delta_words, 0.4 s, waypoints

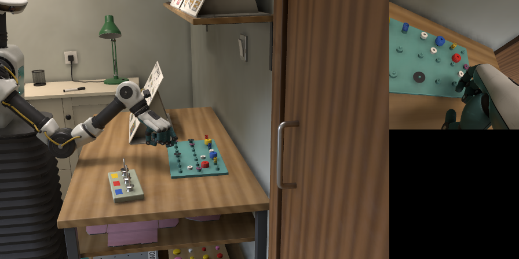R -133 527 1448, -1 100 0, 94 1 -35, 20, tips 17 23 106, 17 71 107, 6 44 74, -10 41 65, -22 39 59. Base. Camera 594, -1 30 95, 100 3 0

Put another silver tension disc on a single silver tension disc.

R right 51 down 23 away 53 tipaway 0t500500500i500500500m500500500r500499500l500500500 B500500500
